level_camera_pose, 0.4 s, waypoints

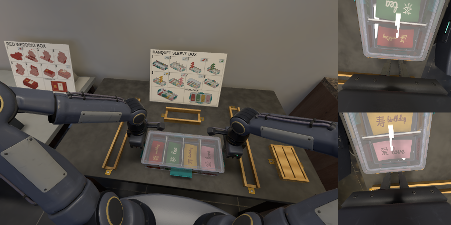R 237 584 275, 1 100 0, 12 0 99, 20. L -118 584 316, -1 100 0, -12 0 -99, 20. Base. Camera 655, 0 76 65, 100 0 0
R559646319501600500512500599020 L471646329499600500488500401020 B500500500

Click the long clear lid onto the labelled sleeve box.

R558649319500600500512500599020 L472649329500600500488500401020
